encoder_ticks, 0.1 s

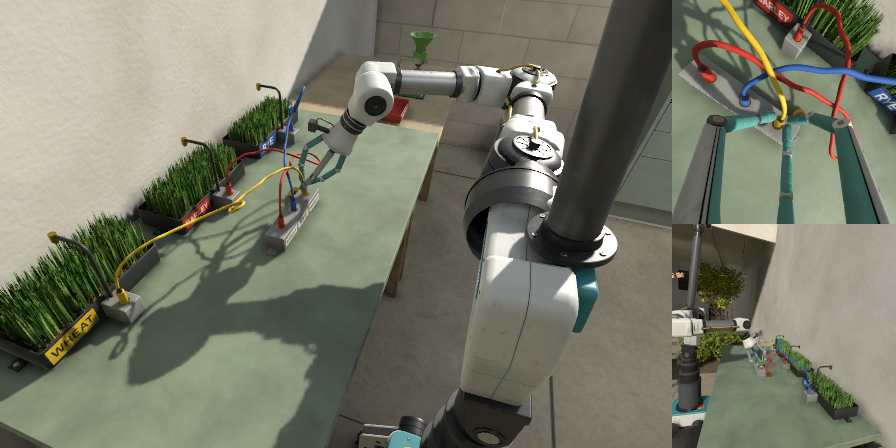R joints 103 97 -94 121 -99 61 -71, 506 -391 75, 54 9 -84, 13 -99 -2, 15, tips 0 -20 198, 9 7 197, -5 8 196. Torso joints 271. Base. Camera 138 393 666, 26 -72 -65, -94 -35 2
3221,3150,978,3425,926,2743,1241,15,0,-20,198,9,7,197,-5,8,196,271,0,0,2048

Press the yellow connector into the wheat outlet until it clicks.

3234,2986,1021,3281,1012,3003,1219,15,0,-19,198,9,7,197,-5,9,196,270,0,0,2048
